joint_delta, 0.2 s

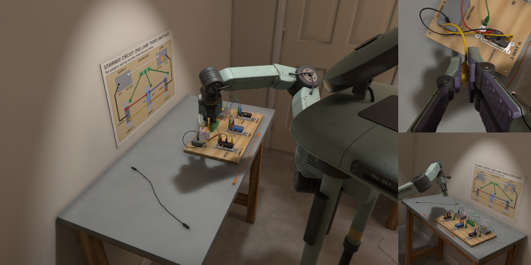R joints 46 118 -67 115 -79 104 106, 660 83 199, 36 -23 -90, -54 -84 -1, 7. Torso joints 618. Base. Camera -180 715 823, 69 -48 -54, -58 -81 -2

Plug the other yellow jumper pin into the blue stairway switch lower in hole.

R584478549529436484370493
